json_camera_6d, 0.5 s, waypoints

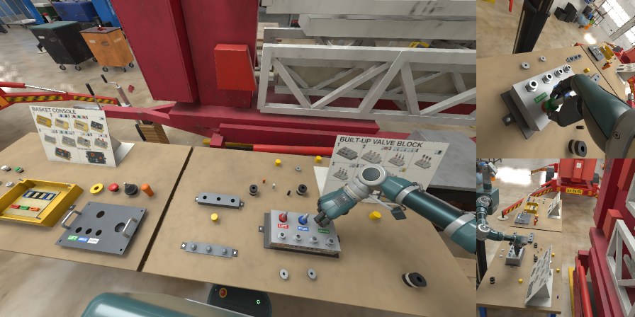R 323 228 587, 0 67 74, -93 27 -25, 23, tips 16 27 124, 24 65 125, 6 65 125, -10 43 56, -22 42 51. Base. Camera 699, 0 -65 -76
{"arm": {"position": [0.323, 0.228, 0.587], "rotation": [0.368, 0.687, -0.626, -0.930, 0.274, -0.245], "gripper": 0.023, "thumb": [0.016, 0.027, 0.124], "index": [0.024, 0.065, 0.125], "middle": [0.006, 0.065, 0.125], "ring": [-0.010, 0.043, 0.056], "little": [-0.022, 0.042, 0.051]}, "base": [0.000, 0.000, 0.000]}

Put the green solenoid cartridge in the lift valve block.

{"arm": {"position": [0.323, 0.237, 0.597], "rotation": [0.368, 0.687, -0.626, -0.930, 0.275, -0.245], "gripper": 0.009, "thumb": [0.018, 0.046, 0.118], "index": [0.023, 0.056, 0.123], "middle": [0.006, 0.057, 0.122], "ring": [-0.011, 0.042, 0.056], "little": [-0.021, 0.041, 0.052]}, "base": [0.000, 0.000, 0.000]}
